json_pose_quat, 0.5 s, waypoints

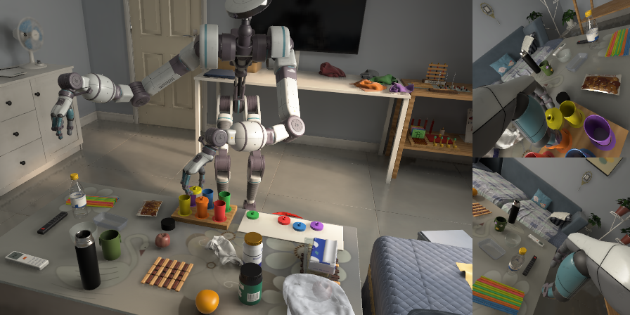R 520 -852 354, 7 -1 -100, 96 -25 7, 27, tips 21 25 153, 22 90 154, 9 54 93. L 693 -251 162, 0 0 -100, -69 72 0, 52, tips 21 -17 153, 30 -89 154, 5 -89 154. Camera 2145 -167 967, -91 7 -41, 6 100 3
{"right": {"position": [0.520, -0.852, 0.354], "rotation": [0.027, 0.791, 0.611, 0.024], "gripper": 0.027, "thumb": [0.021, 0.025, 0.153], "index": [0.022, 0.090, 0.154], "middle": [0.009, 0.054, 0.093]}, "left": {"position": [0.693, -0.251, 0.162], "rotation": [0.001, -0.373, 0.928, 0.000], "gripper": 0.052, "thumb": [0.021, -0.017, 0.153], "index": [0.030, -0.089, 0.154], "middle": [0.005, -0.089, 0.154]}}

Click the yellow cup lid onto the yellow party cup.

{"right": {"rotation": [0.027, 0.791, 0.611, 0.025], "thumb": [0.021, 0.026, 0.153], "middle": [0.009, 0.054, 0.092]}, "left": {"position": [0.685, -0.295, 0.154], "rotation": [0.000, -0.353, 0.936, -0.004], "gripper": 0.038, "thumb": [0.021, -0.029, 0.152], "index": [0.030, -0.084, 0.154], "middle": [0.006, -0.085, 0.153]}}
